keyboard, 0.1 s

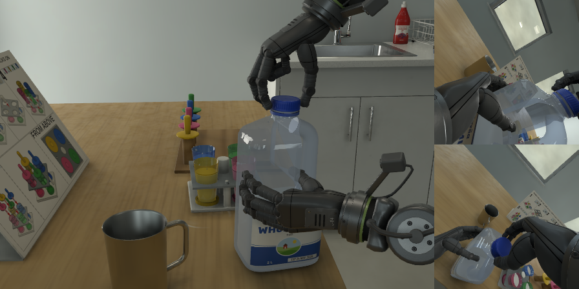R 91 161 649, 0 100 0, -99 0 -10, 39, tips 12 12 105, 20 64 105, 6 64 105, -8 36 47, -18 35 43. L 72 257 618, -40 -18 90, 91 -16 38, 61, tips 0 -3 104, 20 -76 105, 5 -78 106, -8 -82 102, -23 -86 86. Base. Camera 407, 0 33 94, 100 1 0

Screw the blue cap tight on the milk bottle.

R> z9 thumb 0 -3 0 index 0 3 0 middle 0 3 0 ring 0 -1 1 little 0 1 1 L> x15
